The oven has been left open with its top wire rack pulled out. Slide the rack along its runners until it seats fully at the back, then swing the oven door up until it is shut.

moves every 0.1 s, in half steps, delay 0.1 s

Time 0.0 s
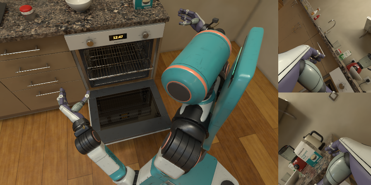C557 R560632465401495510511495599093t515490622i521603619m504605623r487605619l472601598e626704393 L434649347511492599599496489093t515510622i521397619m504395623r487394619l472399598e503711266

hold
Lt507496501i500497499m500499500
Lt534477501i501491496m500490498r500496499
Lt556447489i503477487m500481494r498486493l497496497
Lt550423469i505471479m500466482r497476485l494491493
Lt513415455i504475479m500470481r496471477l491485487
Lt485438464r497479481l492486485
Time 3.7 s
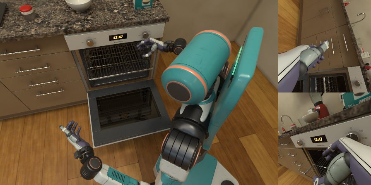C557 R504675437419551470456481588053t515511622i521583623m504576623r488581620l472588605e617703407 L432688328506479598589457485000t565405580i523412609m505407616r486413611l467423596e527713253

R456558496529512483500t500504500i500494500m500495500r500495500 L503544482502500487500
R462556495529512483500t500504500m500495500r500494500l500499500 L503544482502500487500
R466554494530512484500t500504500i500495500m500495500r500494500l500497501 L504544484504500486500
R472552496532512483500t500504500i500495500m500495500r500494500 L504544484504500486500
R478552494530512484500t500504500i500495500m500495500r500494500l500499500 L504544484502500487500
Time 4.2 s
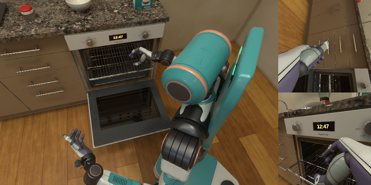C557 R494690437426567493460466585041t515516622i521577623m504569623r488572620l472584606e608709401 L433700324504477597584448484000t565405580i523412609m505407616r486413611l467423596e531713253

R483550494530512484500t500504500i500495500m500495500r500494500l500497501 L505544485501500486500
R487546494530514484500t500505500i500495500m500495500r500494500l500496501 L505544485501500486500
R491544493530514484500t500505500i500495500m500495500r500494500l500495501 L507544484502502487500
R497544490530512484500t500505500i500495500m500495500r500494500l500495501 L508546486502500487500
R500544488530514484500t499505500i500495500m500495500r500494500l500495501e494510455 L509546488502500487500
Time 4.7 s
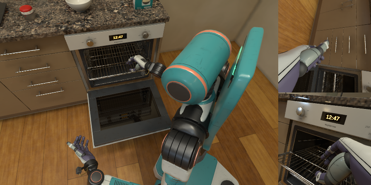C557 R489704436438575522464448577027t516523622i521568623m504561623r488563620l472579607e601715387 L434712320501475597576438483000t565405580i523412609m505407616r486413611l467423596e534713253

R502540487530514484500t499506500i500495500m500495500r500494500l500495500e501504469 L507544489502500487500
R505538488530512484500t500506500i500495499m500495500r500494500l500495500e503502477 L507544489502500487500
R506536487529512485500t500506500i500495499m500495500r500494500l500495500e507500484 L510544489502500487500
R508534486527512486500t500506500l500493500e508498493 L511542491502500487500
R509526488523510488500t500506500i500499500l500494500e508498505 L508534493501500490500
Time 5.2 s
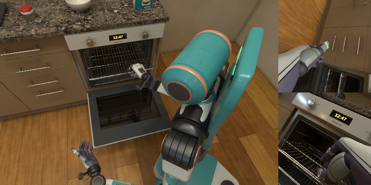C557 R491716433455572552463432563009t515532622i521559622m504552623r488552620l472570608e601717378 L437726316497472596567428481000t565405580i523412609m505407616r486413611l467423596e537713253

R510520489520508491500t500506500l500494500e508498505 L506528494499500491500
R508516490517506493500t500506500l500496500e502500496 L505522497500500493500
R508510493510504494500t500506500i500496499l501496500 L505514497
R504508495505502497500t500506500l501496500 L503508498501500497500
R502502499i500496499l500496500
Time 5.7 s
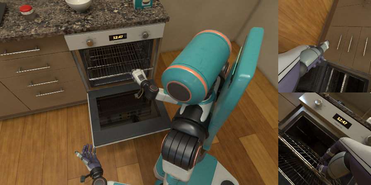C557 R493720431463567565461426555000t515540622i521558622m504551623r488551620l472562608e603717378 L438732315495472596562424481000t565405580i523412609m505407616r486413611l467423596e537714254

Rl500495500 L500500500
Ri500498499l500495499
Rt500501499i500497499l500496499
R500506500t501513494i500495499m500496498 L500506500
R500522500499502498500t504528484i499488495m500492495e499518498 L502522499e498516497
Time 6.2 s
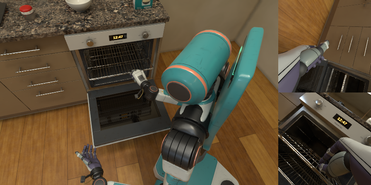C557 R493721431464566566461425554000t515543623i521554621m504551623r488551620l472554607e603717377 L438733315495472596562424481000t565405580i523412609m505407616r486413611l467423596e537714254

R502540499t502519491i499493497m500495497e500534500 L502540499499500498500e498530492
R500550500t501507497i499497499m501498499e502540499 L500550500e499538494
R501546502t501500500i500499500m501500501e502538499 L500544500e496536498
R500538500t500501499e500538500 L500538500e498534497
R500526500e499538503 L500528500e498534492
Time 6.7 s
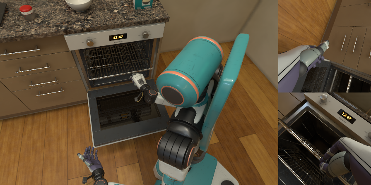C557 R494733431465567566461426555000t515546621i521556621m504551623r488551620l472554607e603726377 L438744315495473596561423481000t565405580i523412609m505407616r486413611l467423596e537723253

R500510500501500502500m500499499e499530503 L498512501501500502500e498524489
Re499512503 L500500500
hold
R500500500
Rt500503499 L500502500
